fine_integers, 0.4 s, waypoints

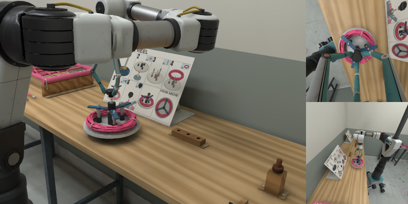R 453 -33 170, 0 0 -100, 54 -84 0, 31, tips 0 -21 199, 19 11 199, -20 11 199. Camera -394 -666 522, 83 44 -35, 48 -88 2
45302,-3330,16982,-30153,-8771,64,3100,0,-2141,19884,1861,1104,19940,-1963,1132,19888

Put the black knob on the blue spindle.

45310,-3470,16645,-30112,-8820,63,1595,0,-1420,19685,850,486,19628,-1030,621,19584
